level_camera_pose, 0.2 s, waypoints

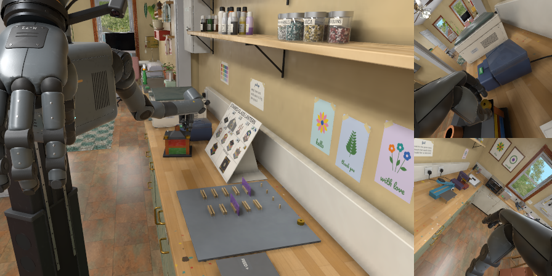R -161 130 333, -1 100 0, 19 0 -98, 96, tips 17 -13 122, 29 106 123, 6 107 125, -18 107 121. L -105 537 1743, 0 100 1, 44 0 -90, 26, tips 16 -25 124, 25 -68 124, 6 -68 125, -13 -40 66. Base. Camera 660, 0 32 95, 100 0 0
R460532333499600500519500402096t500500500i500500500m500500500r500500500 L474634686500600501544500410026t500500500i500500500m500500500r500500500 B500500500

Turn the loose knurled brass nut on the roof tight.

L473634686500600501544500410026i500499500r500500499
